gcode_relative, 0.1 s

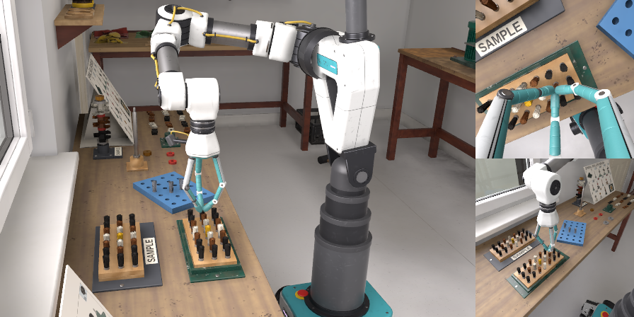R 426 34 81, 1 0 -100, -87 -49 0, 1, tips 0 -7 200, 6 4 198, -6 4 198. Base. Camera 690 1234 700, -26 -89 -37, -96 27 2

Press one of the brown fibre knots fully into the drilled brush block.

G91 G1 X0.0 Y0.2 Z-4.3 A0.0 B0.0 C0.0 S0.3
M100 (base) 0.3 -0.1 0.0
